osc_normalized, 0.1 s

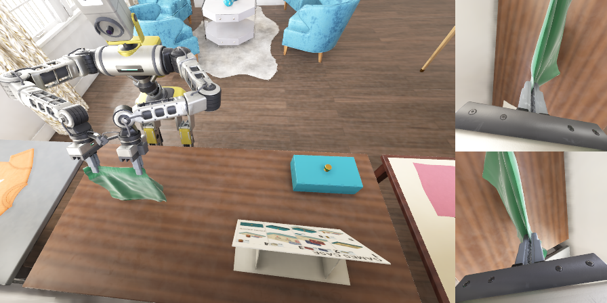R 538 -39 1048, 42 -1 -91, 91 -2 42, 3. L 539 130 1047, 42 -1 -91, -91 1 -42, 4. Base. Camera 879 511 1674, -57 -9 -82, -7 100 -6

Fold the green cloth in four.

[0.000, 0.000, 0.000, 0.000, 0.000, 0.000, 0.90, 0.000, 0.000, 0.000, 0.000, 0.000, 0.000, 0.89, 0.000, 0.000, 0.000]
